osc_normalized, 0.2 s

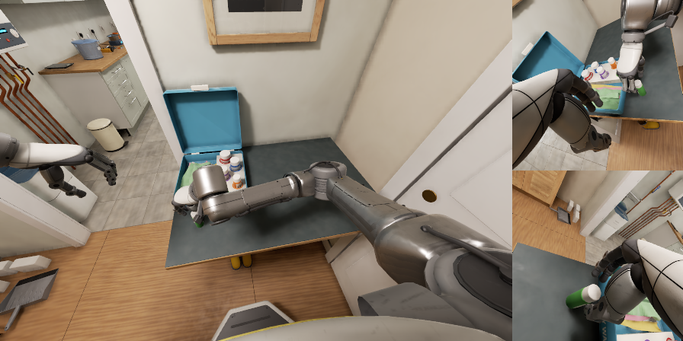R 484 139 95, 9 -4 -99, 44 90 0, 48, tips 13 19 134, 26 83 135, 7 82 136, -11 44 72. L 490 337 284, 0 0 -100, -55 83 0, 48, tips 13 -19 134, 25 -83 135, 7 -83 135, -11 -83 131. Base. Head -12 46. Camera 134 -14 631, 68 -14 -72, -20 -98 0

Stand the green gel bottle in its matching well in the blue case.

[0.000, -0.003, -0.059, -0.006, -0.010, -0.001, 0.07, 0.000, 0.000, 0.000, 0.000, 0.000, 0.000, 0.000, 0.000, 0.000, 0.000, 0.000, 0.000, 0.000, 0.000, 0.000, 0.000, 0.000, 0.000, 0.07, 0.000, 0.000, 0.000, 0.000, 0.000, 0.000, 0.000, 0.000, 0.000, 0.000, 0.000, 0.000, 0.000, 0.000, 0.000, 0.000, 0.000]
